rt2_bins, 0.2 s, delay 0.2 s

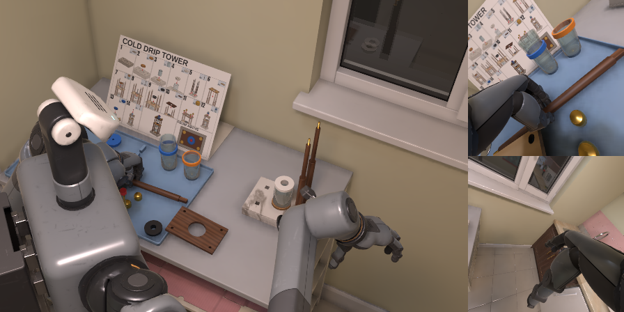R 542 -224 1279, 0 0 -100, 100 0 0, 96, tips 17 -13 122, 29 106 123, 6 107 125, -18 107 121. L 277 550 802, 0 0 -100, -78 -63 0, 13, tips 17 -31 123, 25 -61 125, 6 -60 125, -13 -56 121. Base. Camera -14 -780 2315, 30 62 -72, 91 -40 3

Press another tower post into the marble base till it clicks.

0 128 128 128 128 128 128 0 128 128 128 128 128 128 128 128 128 128 128 128 128 128 143 128 128 128 255 128 128 128 128 128 128 128 128 128 128 128 128 128 128 128
